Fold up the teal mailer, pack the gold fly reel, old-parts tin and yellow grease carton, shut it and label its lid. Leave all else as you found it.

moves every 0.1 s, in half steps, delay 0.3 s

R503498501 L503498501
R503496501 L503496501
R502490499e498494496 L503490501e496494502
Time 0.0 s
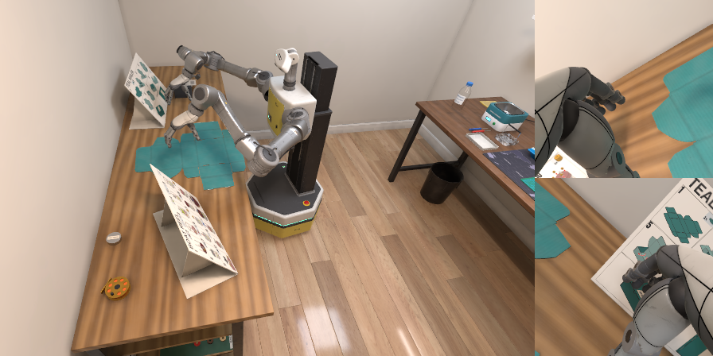C543 R391722634500600500407500464103t509490633i525612635m507613635r489613631e427701724 L422701517500600500593500536104t509510633i525388635m507387635r489387631e509697484

R502482499e498486496 L502482499e498486501
R503474501e499478498 L502472499e498476501
R503466501e498472496 L503466501e496470502
R503458501e498466496 L503458501e494466502
R502454499e498464494 L503456501e494464502
R500458500e498464496 L503460501e496464502
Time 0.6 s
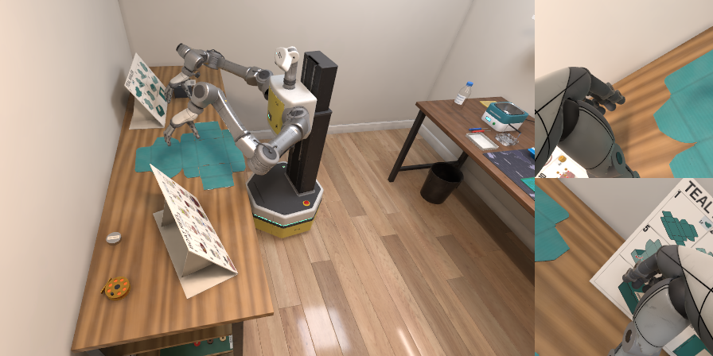C543 R391718634500600500407500464103t509490633i525612635m507613635r489613631e427698724 L422697517500600500593500536104t509510633i525388635m507387635r489387631e509693484

R503464501e498468496 L502464499e496468502
R503468501e499470498 L502466499e496470502
R502468499e498472496 L503466501e496470502
R503468501e498474496 L503470501e496472502
R503470501e499474498 L503472501e497476499
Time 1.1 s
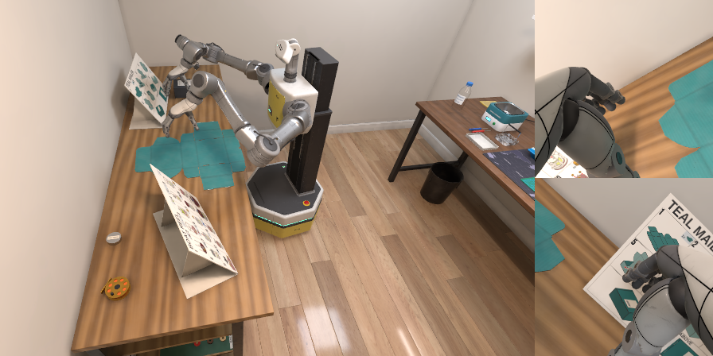C543 R391707634500600500407500464103t509490633i525612635m507613635r489613631e427687724 L422687517500600500593500536104t509510633i525388635m507387635r489387631e509683484

R503462501e498466496 L502462499e497466499
R502456499e498460496 L502456499e496458502
R502458499e498462496 L503456501e496462502
R503462501e498466496 L503460501e496466502
R503464501e499468498 L503466501e497468499
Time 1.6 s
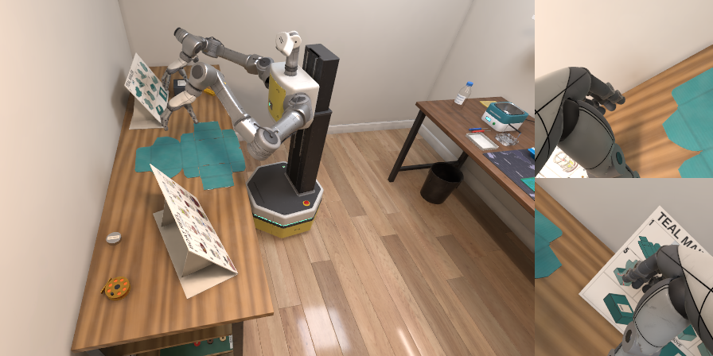C543 R391699634500600500407500464103t509490633i525612635m507613635r489613631e427679724 L422678517500600500593500536104t509510633i525388635m507387635r489387631e509675484

R503460501e499464498 L503462501e497464499
R502456499e498458496 L503454501e496458502
R502456499e498460496 L503456501e496460502
R503458501e498464496 L502460499e496464502
R503460501e498466496 L502460499e496466502
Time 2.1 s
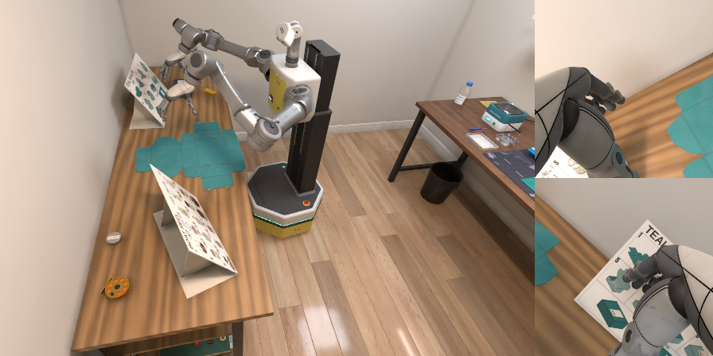C543 R391688634500600500407500464103t509490633i525612635m507613635r489613631e427668724 L422667517500600500593500536104t509510633i525388635m507387635r489387631e509664484

R503464501e498468496 L503464501e496468502
R503468501e499470498 L503468501e497470499
R503460501e498464496 L503460501e496464502
R502460499e498466496 L503460501e496464502
R503466501e498470496 L504466500e496470502
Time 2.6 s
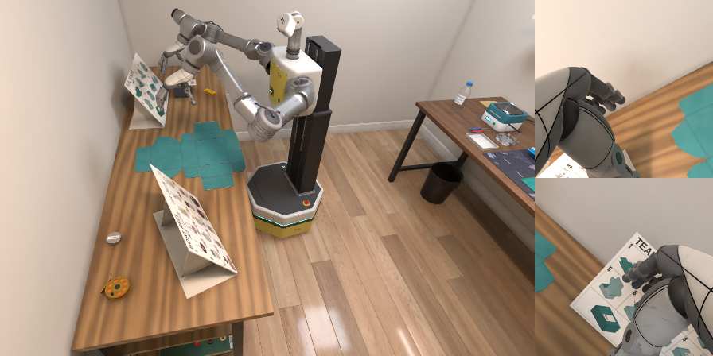C543 R391677634500600500407500464103t509490633i525612635m507613635r489613631e427657724 L422656517500600500593500536104t509510633i525388635m507387635r489387631e509653484

R503468501e498472496 L502466499e497470499
R502462499e498466496 L502462499e497464499
R502456499e498458496 L503456501e496460502
R503456501e498462496 L504458500e494464502
R503458501e498464496 L503458501e494464502
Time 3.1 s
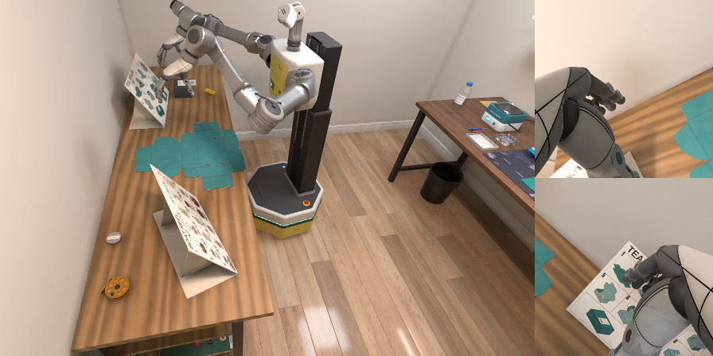C543 R391668634500600500407500464103t509490633i525612635m507613635r489613631e427648724 L422647517500600500593500536104t509510633i525388635m507387635r489387631e509644484

R503462501e498466496 L503462501e496464502
R503464501e498468496 L503464501e496466502
R503466501e498470496 L503466501e497468499
R502462499e498464496 L503462501e497464499
R502462499e499462498 L503462501e497462499
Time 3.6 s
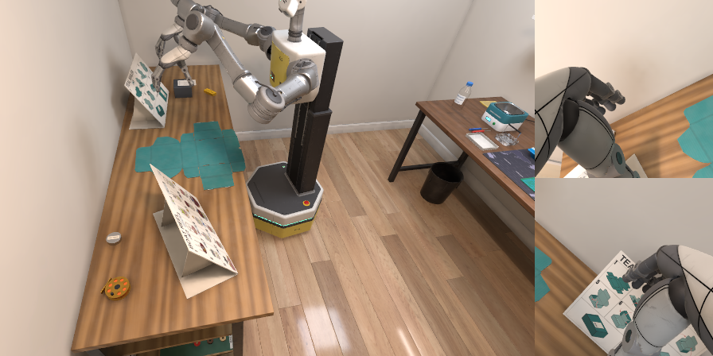C543 R391657634500600500407500464103t509490633i525612635m507613635r489613631e427637724 L422636517500600500593500536104t509510633i525388635m507387635r489387631e509633484

R503468501e499468498 L504468500e499470498
R503478501e498478496 L504478500e496478502
R502486499 L502486499
hold
hold
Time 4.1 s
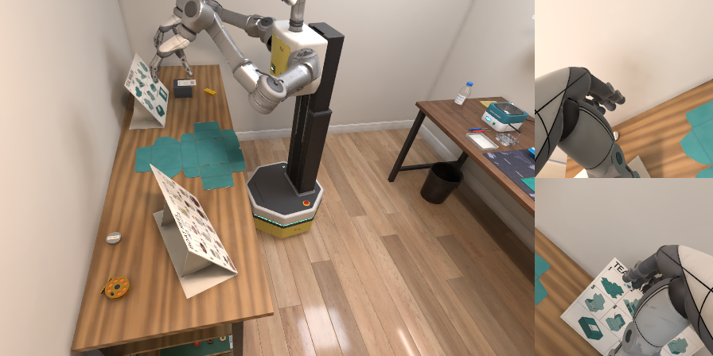C543 R391648634500600500407500464103t509490633i525612635m507613635r489613631e427627725 L422627517500600500593500536104t509510633i525388635m507387635r489387631e509623484

hold
hold
B499501499
B496509496
R504496500 B490521491
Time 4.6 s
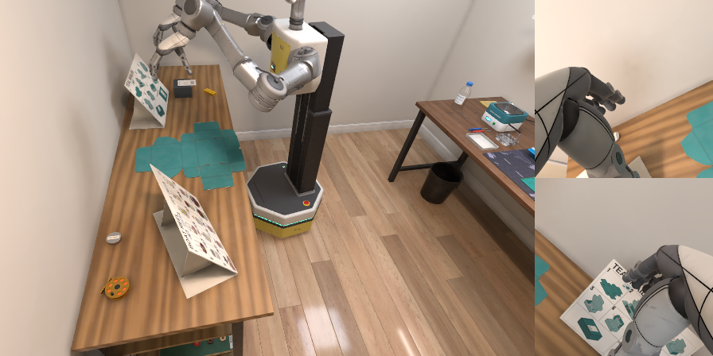C543 R390646634500600500407500464103t509490633i525612635m507613635r489613631e427626724 L422625517500600500593500536104t509510633i525388635m507387635r489387631e509622484

B484534485
B480545481
B478551479
B477551479
B479546480
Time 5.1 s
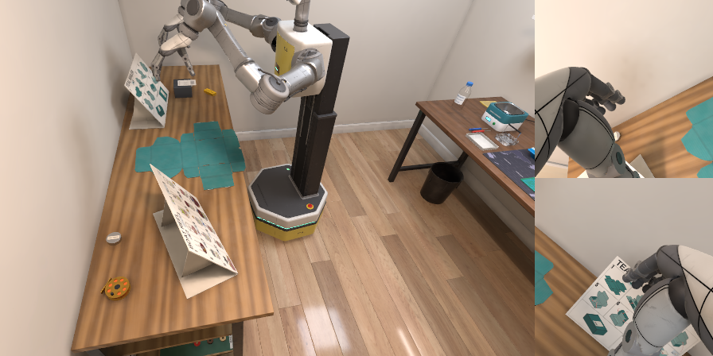C543 R399647632501600500405500467103t509490633i525612635m507613635r489613631e436625721 L426625514500600500595500533104t509510633i525388635m507387635r489387631e513621479

B483538483
B489526488
R497502508 B495512494
hold
hold
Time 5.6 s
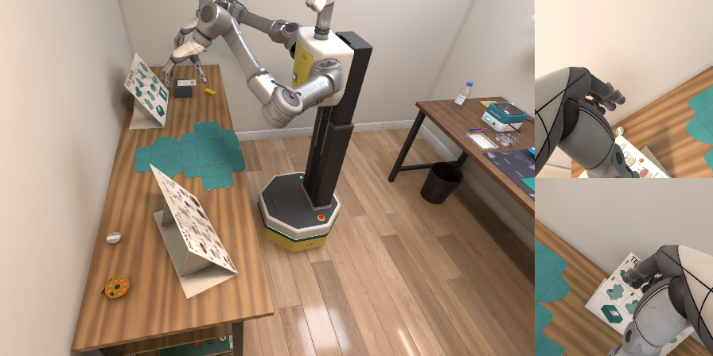C543 R419646622500600500403500474103t509490633i525612635m507613635r489613631e463626710 L438625503500600500597500526104t509510633i525388635m507387635r489387631e520622462

hold
hold
hold
hold
hold
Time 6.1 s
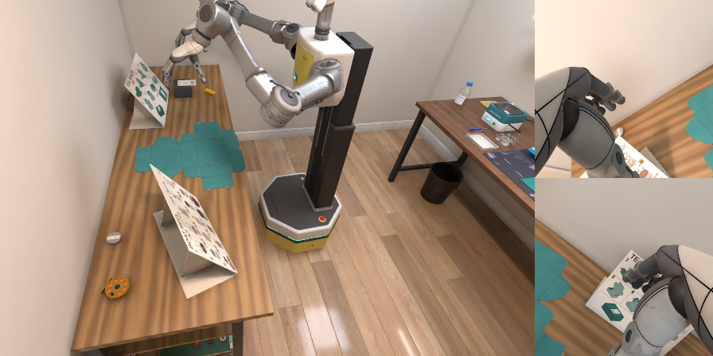C543 R419647624500600500403500475103t509490633i525612635m507613635r489613631e466626709 L437625504500600500597500525104t509510633i525388635m507387635r489387631e520622460

hold
hold
hold
R506500498
R508506488495500498500
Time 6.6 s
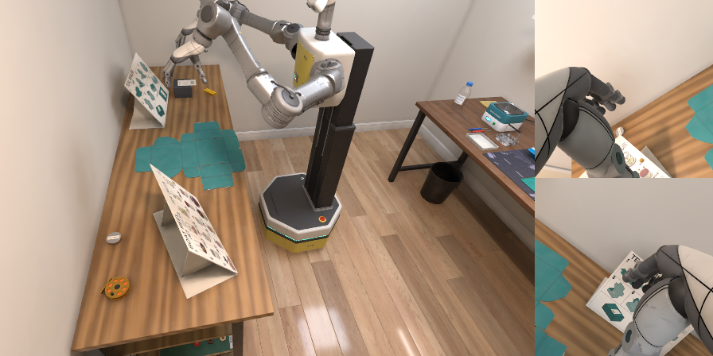C543 R419646623500600500403500475103t509490633i525612635m507613635r489613631e466625708 L438625503500600500597500525104t509510633i525388635m507387635r489387631e521621460

R511514476486502493500
R517524463479504487500e493522494
R525532451473504481500e495524493
R533536438464506476500e496530495
R541540428456510468500e493546490
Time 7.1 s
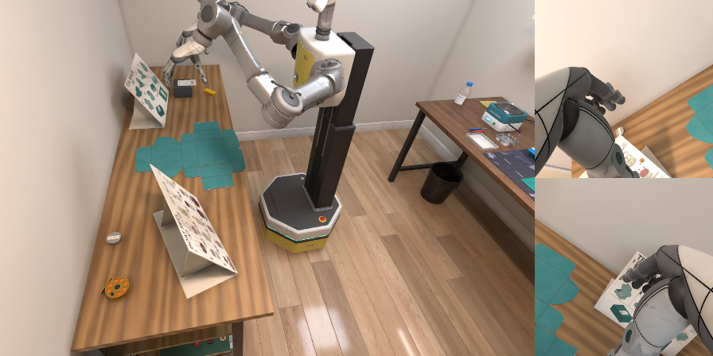C543 R421649619504600493403502476103t509490633i525612635m507613635r489613631e465627708 L438625503500600500597500525104t509510633i525388635m507387635r489387631e521621460

R550538418450514458500e494552492
R559538412444520450500e496562491
R563528408439526439500e498568486
R564518410438530426500e502574488
R562506415437534413500e506580489
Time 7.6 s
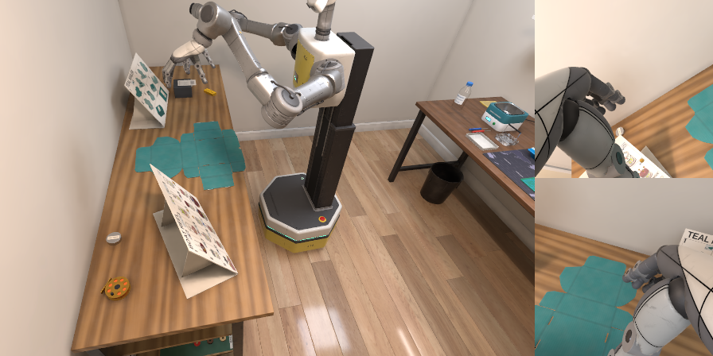C543 R432659598529585456405523480103t509490633i525612635m507613635r489613631e464636706 L438625503500600500597500525104t509510633i525388635m507387635r489387631e521622460

R552498424436540399500e512590488
R536490435437544387500e519592490
R519488447439546376500e526596489
R498488460441548364500e532602484
R475490471440548358500e537604480
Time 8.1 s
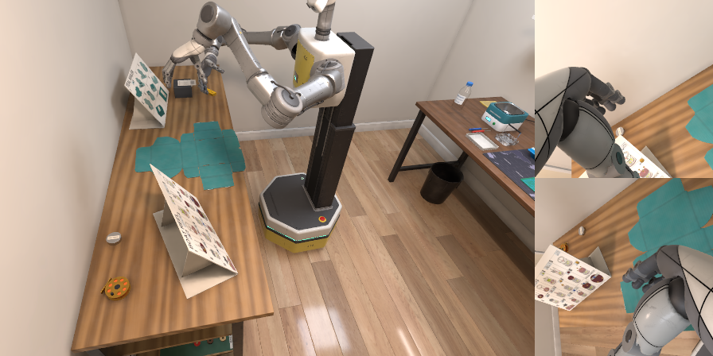C543 R448658573546511412440577478103t509490633i525612635m507613635r489613631e465656703 L438625503500600500597500525104t509510633i525388635m507387635r489387631e521621460

R459490480437544360500e539600473
R452492490435542371500e536592463
R449498498438540383500
R448512507440538389500
R451536512442538388500e537574448
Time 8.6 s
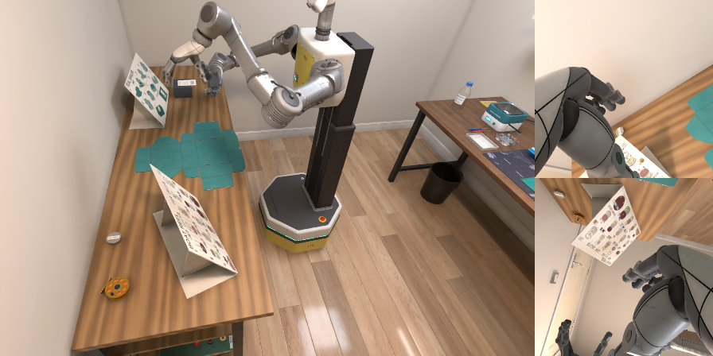C543 R440653564468444423532570436103t509490633i525612635m507613635r489613631e473680699 L438625503500600500597500525104t509510633i525388635m507387635r489387631e521621460

R459560517444538389500e538570447
R474580520446538393500e541566448
R489598520449538395500e542562450
R508610518455538399500e542556450
R526616515461538403500e543550452
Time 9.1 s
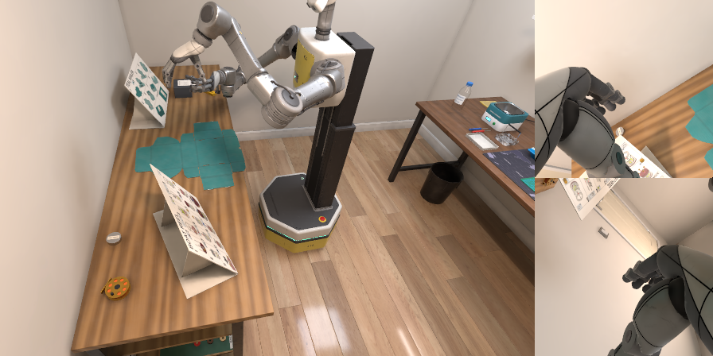C543 R424664569406487470532483407103t509490633i525612635m506613635r489613631e482700687 L438625503500600500597500525104t509510633i525388635m507387635r489387631e521621460

R542614513466538410500e543544452
R557608511471538415500e542538454
R568600508477536421500e538534456
R575590508483534429500e535528459
R577576509489532437500e532524463
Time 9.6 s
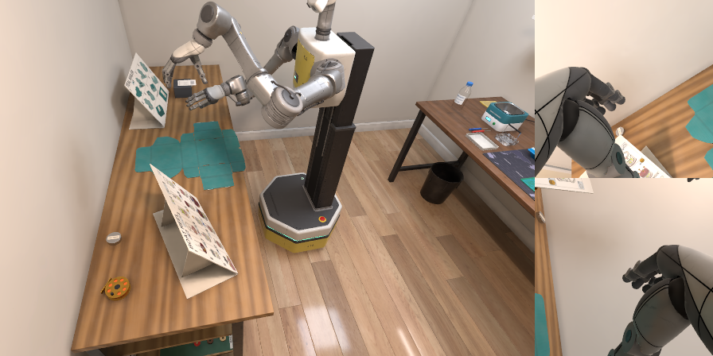C543 R429697574423564492465448422103t509490633i525612635m507613635r489613631e494714675 L438625503500600500597500525104t509510633i525388635m507387635r489387631e521621460

R575562508492528445500e528520464
R572552506494526450500e525518468
R566540507497522458500e522512471
R555530507501518467500e518508475
R546522507503514475500e513506479
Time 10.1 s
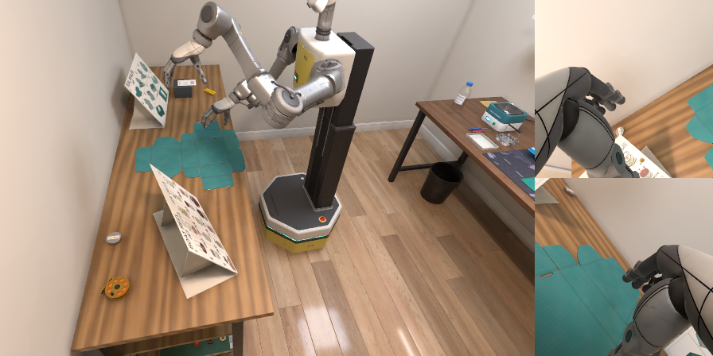C543 R451720575471596496421474445103t509490633i525612635m507613635r489613631e504722665 L438625503500600500597500525104t509510633i525388635m507387635r489387631e521621460

R535514505501510482500e508506484
R521508504501506487500e504502490
R510504502e500500494
hold
hold
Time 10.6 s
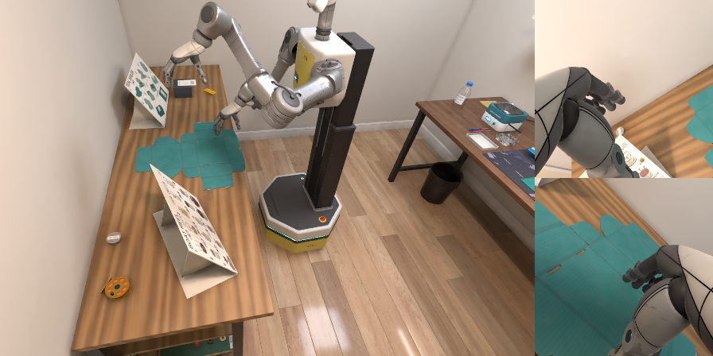C543 R464727577496600498410495457103t509490633i525612635m507613635r489613631e510725660 L438625503500600500597500525104t509510633i525388635m507387635r489387631e521622460

hold
R502498504
hold
Li499500500m500507500r500502500
Li496500500m499528494r499521500
Li493500500m499554474r499555485
Li493500500m500554451r500562458
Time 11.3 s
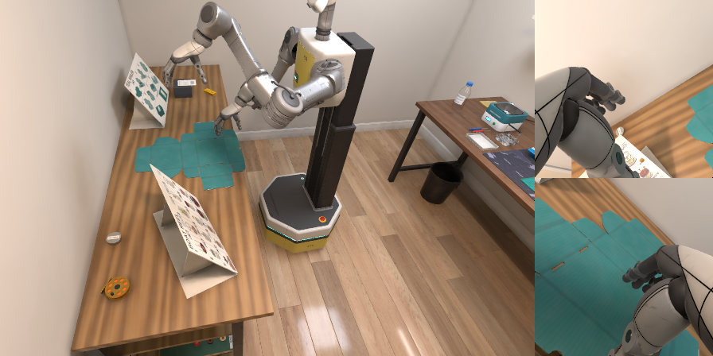C543 R465728577498600499409497458103t509490633i525612635m507613635r489613631e510725659 L438625503500600500597500525104t509510633i525388635m507388635r489387631e521622460

Lm501532458r501542444
Lm501510474r502514459
Lm501501491r501502482
Lm500501495r501500494
Lr500500498
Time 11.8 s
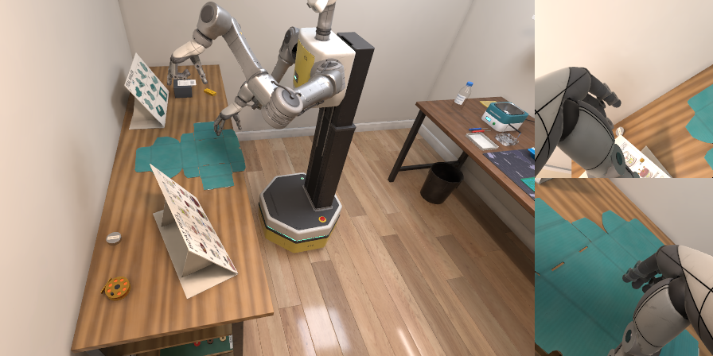C543 R465728577498600499409497458103t509490633i525612635m507613635r489613631e510725659 L438625503500600500597500525074t509510633i517388634m506452587r488456582e521622460

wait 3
Ri499500500m500497500
Ri497500500m499479497r499486501
Ri494500500m499449481r499458493
Ri493500500m500442455r500436464
Rm501461452r501450446
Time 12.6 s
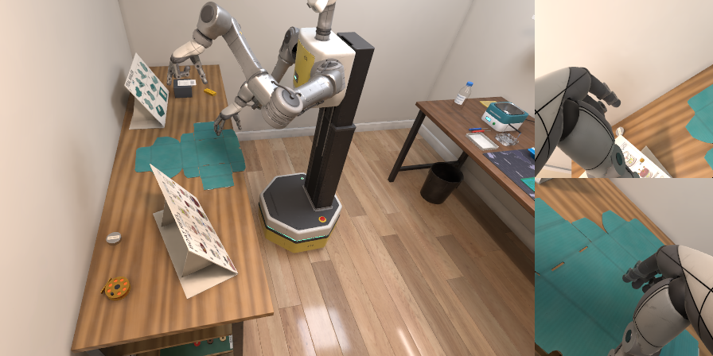C543 R465728577498600499409497458103t509490633i525612635m506612635r489613631e510725659 L438625503500600500597500525073t509510633i517388634m506453580r489457572e521622460

Rm501487467r502476455
Rm501498488
Rm500500496r501499493
Rr500501495
Rr500501496
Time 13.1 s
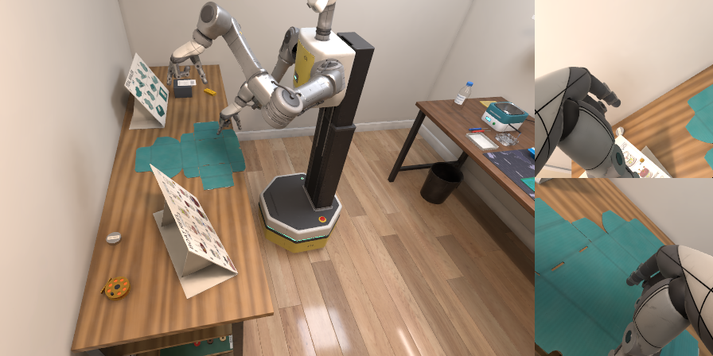C543 R465728577497600499409497458073t509490633i517611635m506547584r489544581e510725659 L438625503500600500597500525073t509510633i517388634m506453580r489457572e521622460

hold
hold
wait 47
R500506506t501505501i500497501 L514536513503510497500t501495501i500508502
R500512511t501508501i499494501 L526574521504522494500t501492501i499511502
R498516512t502510500i500491500 L531592522504526494500t502490501i500513501
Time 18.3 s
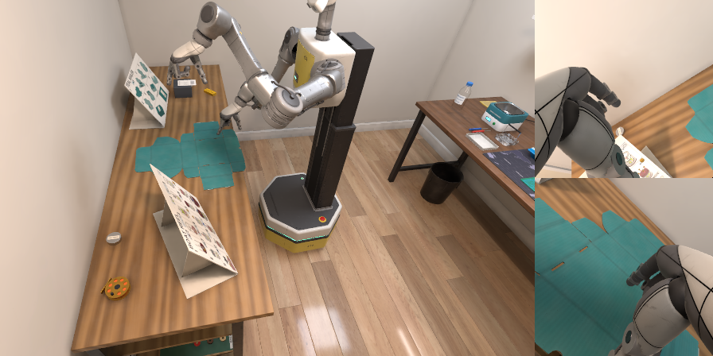C543 R465728577498600499409497458073t509490633i517611635m506547580r489543572e510725659 L438625503500600500597500525073t509510633i517388634m506453580r489457572e521622460

R498516512t502510500i500490500 L530592524504526494500t502490500i500511499
R499516513t502510499i500491499 L528594525504526494500t501491500i500509497
R499516513t502510496i500491496 L526594526502526495500t502491496i500509493
R499518513t503510492i500490492 L525594524503524497500t502491493i500509491
R499518513t503510490i500490490 L525594522502524499500t502490490i500509491
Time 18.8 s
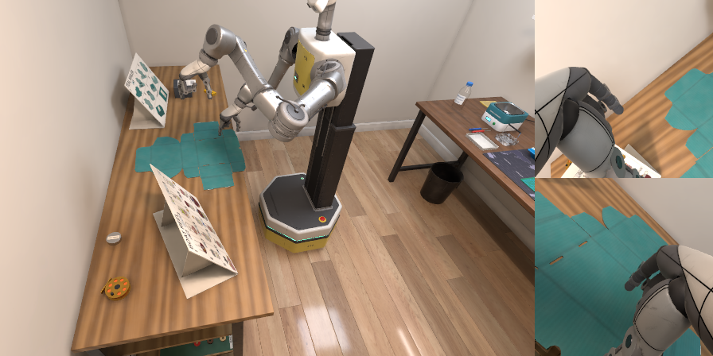C543 R465731579498600499409497458056t511501634i517600636m506547580r489543572e512726663 L444644507505600502600495507054t510499634i516403636m506453580r489457572e527632456

R498516516t502509492i500491492 L524594520501526502500t502491492i500509495
R497516514t502507497i500498499 L523596519501526502500t502490495i500504498
R499518513t500506501i501494500m500500499r500500498 L520596517500524504500t500498498i500503500
R499518513t499495503i500500499m500499500r500500499 L518598516499524509500t500501499i500502500
R499516513t500497499i500498498r500500501 L518598516500524511500t500501500
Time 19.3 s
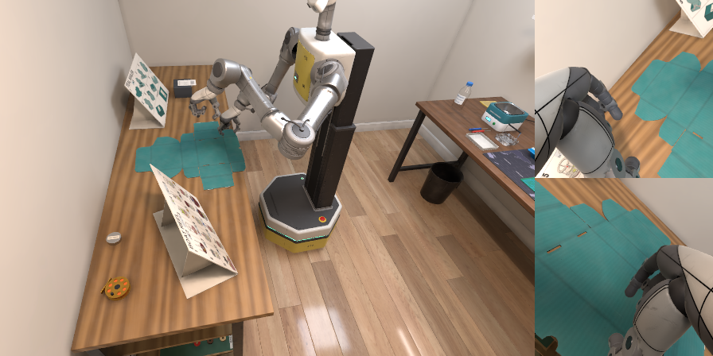C543 R464736582497600499409497458030t514518623i517583625m506547580r489543572e514726667 L450670513507600502598493483030t514483624i516419624m506453580r489457572e535648453

R498516512t500500498i500499499r500500501 L520598516500524511500t500498500
R500518511t501504498i500497500 L522596517503524512500t501496500
R501518508t501504499 L525596518503524512500
R500518506m500501500 L532592519502522510500i500502499r500500499
R500516504e499498509 L538590523502520510500t500499500i500500499r500500499
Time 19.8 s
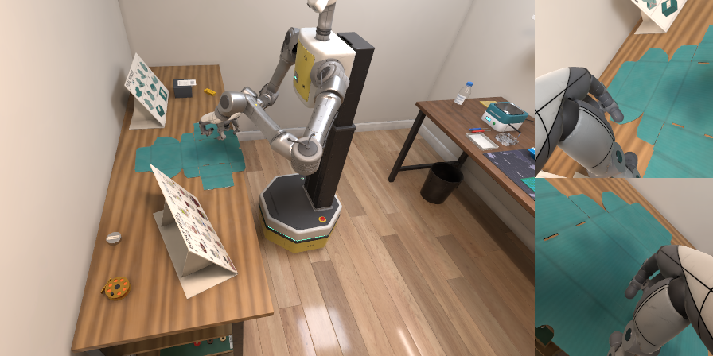C543 R463741585498600499409497458028t514519623i517580624m506547580r489543571e517726672 L455698517500600501592500461026t515480622i517423624m506453580r489457572e546664453

R502516504t500507498i501491497m500500499r500500499e499498507 L548584525504518509500i500499500r500499500
R501514502t500501500i500500499m501500500r499500500 L557578528505516507500r500500501
R501512502i500502500m500500501r500500501 L563576530504514505500
R502512504m500500501r500500501 L561574531503510503500
R502512504 L545572524503508501500
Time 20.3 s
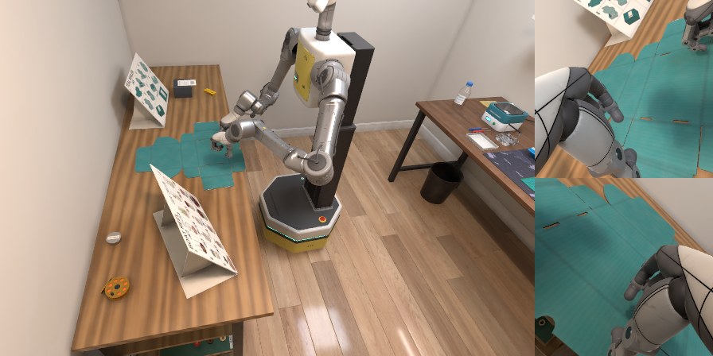C543 R463746586498600499409497458021t515524622i517576623m506547580r489543571e519726674 L463723522491599504582510443022t515477622i517423623m506453580r489456571e560678455

R501510502 L529562516
R500506500 L514538507502502499500
R501502502 L503512503
hold
hold
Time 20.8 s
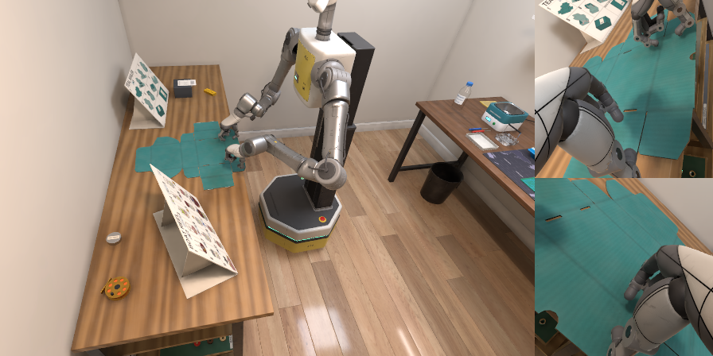C543 R463750586497600499409497458022t515524622i517577623m507547581r489543572e520727675 L477743529489599508576514436023t515477622i517422624m506453580r489457572e572688459

R501498502
hold
R501498502 L501496502
R502496504
L503496503
hold
L501498502
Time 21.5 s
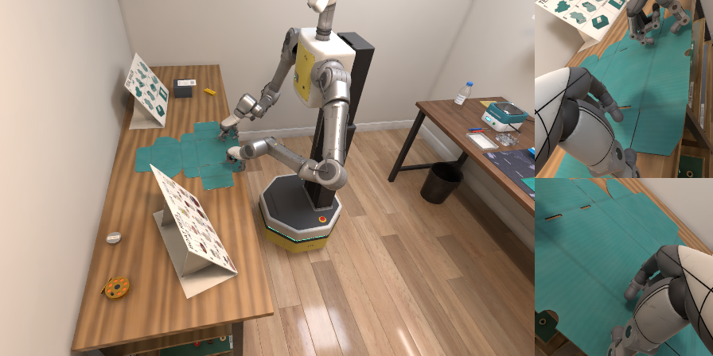C543 R463750586498600499409497458022t515524622i517577623m507547581r489543572e520727675 L477745529489599509576514436023t515477622i517422624m506453580r489457572e573689459

hold
R503506501
R503520501
R503526501
R503522501
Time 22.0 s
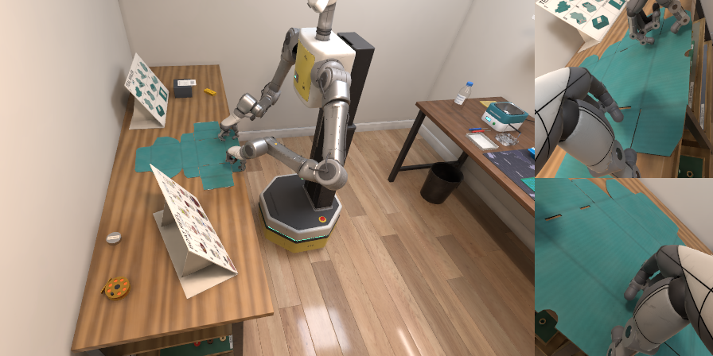C543 R463750586498600499409497458022t515524622i517577623m507547581r489543572e520727675 L477744529489599509576514436023t515477622i517422624m506453580r489457572e573689459

R503520501
R503526501
R503526501t500502502i500499501m500500499r500500499
R503526503t500505501i500496500m500500497r500500497
Rt500508501i501493500m500500496
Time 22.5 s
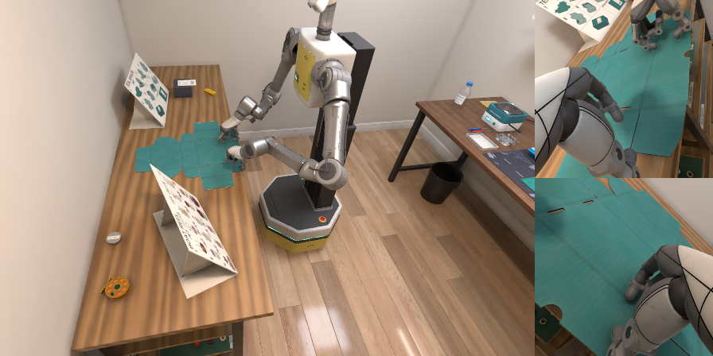C543 R463754586497600498409497458022t515523620i517577622m507547581r489543572e522727676 L477744529489599509576514436023t515477622i517422624m506453580r489457572e572689459

Rt500510501i501491499r500500497
Rt500510501m500500497r500500497
R503524501502502499500t500508501 L500512500497500499500
R500520500t499502502i499503502m500500501r500500501 L500536500496500495500
Rt499496503i498509503m500500504r500500504 L501546502
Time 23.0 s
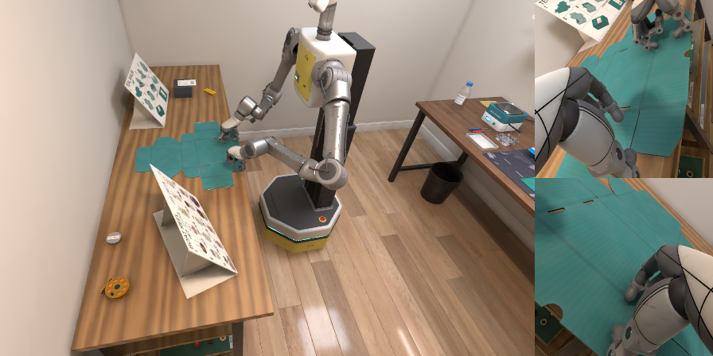C543 R463754586497600498410497458019t516524619i518573621m507547577r489544569e522727676 L477744529489599509576514436023t515477622i517422624m506453580r489457572e572689459

Rt499495502i498511503m500500502r500500504 L500536504
Rt499494503i498513503m500500502r500500503 L498520512497500499500
Rt499494503i498513503m500500502 L495508519
Rt499494504i498513504 L495494519504500505500
Rt499493504i498512504 L498482512513500516500
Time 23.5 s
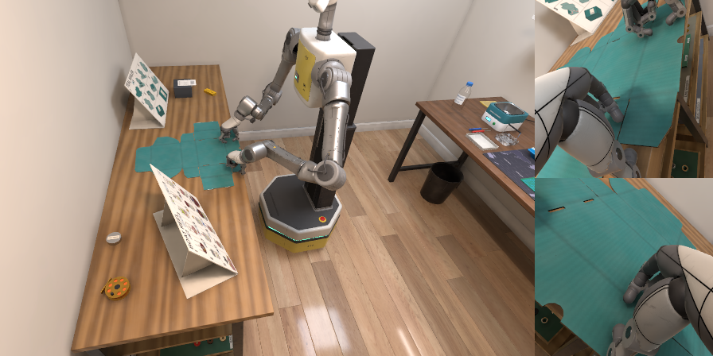C543 R463754586498600498409498458018t516525619i518572621m507547578r489543570e522727676 L477752530491599507576511436023t515477622i517422624m506453580r489457572e572692462

Rt498493504i498512504 L504472505521500524500
Rt498492505i498513504 L504464505524500527500t501496499
Rt498491505i498513504 L503462507525500529500t501495499
Rt498490505 L501462513525500529500t501493499
Rt498489505i498511503 L500464520522500527500t502492499
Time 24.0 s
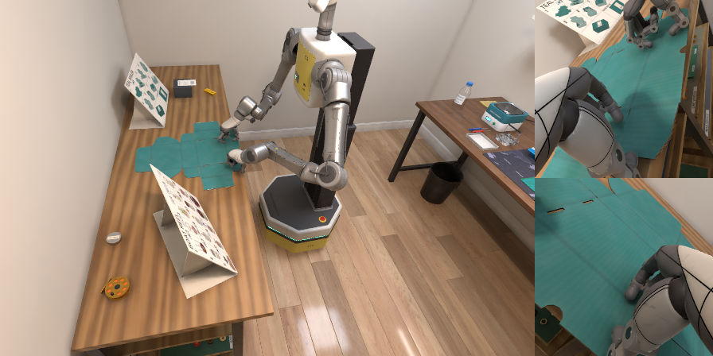C543 R463754586497600498409497458022t515524620i517578622m507547580r489543572e522727676 L476750533482597515574523437026t515480623i517422624m506453580r489457572e576695463

Rt498488505i498512503 L497466529522500526500t502490499
L491474541516498517500t502488499
Rt497488505 L486482554506498504500t502488500
Rt497487504 L481496562497500493500t501491501
R501524502t497486504 L475510565489500485500
